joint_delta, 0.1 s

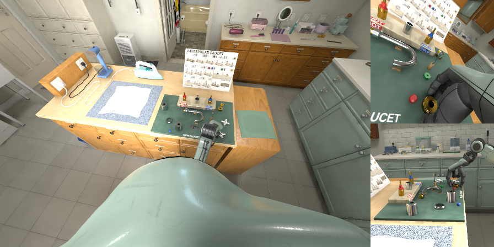R joints 32 -1 125 -7 -88 10, 467 -249 31, 0 0 -100, 72 -70 0, 44, tips 19 24 149, 31 88 150, 8 88 150, -13 48 80. Torso joints 654. Camera 100 -13 762, 55 -10 -83, -18 -98 0

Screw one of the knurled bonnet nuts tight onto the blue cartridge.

R500500500500500500492t500505500i500495500m500495500r500500500
